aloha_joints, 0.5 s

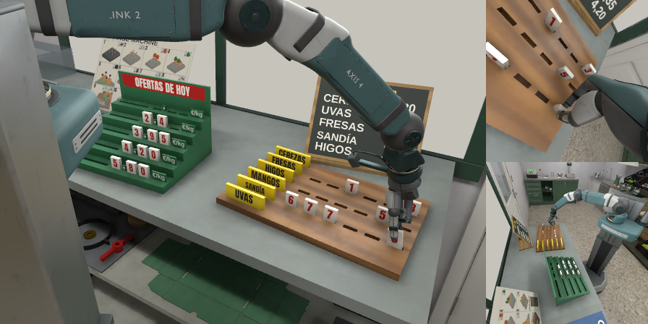R joints 79 82 50 31 -44, 181 -660 49, -44 8 -89, 69 -61 -40, 0, tips 16 36 124, 16 58 126, 6 44 71. Torso joints 844. Base. Camera -441 -326 567, 87 -1 -49, 0 -100 2
[1.371, 1.424, 0.869, 0.536, -0.766, 0.00, 0.016, 0.036, 0.124, 0.016, 0.058, 0.126, 0.006, 0.044, 0.071, 0.844, 0.000, 0.000, 0.000]

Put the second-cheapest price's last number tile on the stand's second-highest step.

[1.361, 1.352, 0.965, 0.515, -0.761, 0.00, 0.015, 0.042, 0.122, 0.017, 0.050, 0.124, 0.006, 0.044, 0.066, 0.844, 0.000, 0.000, 0.000]
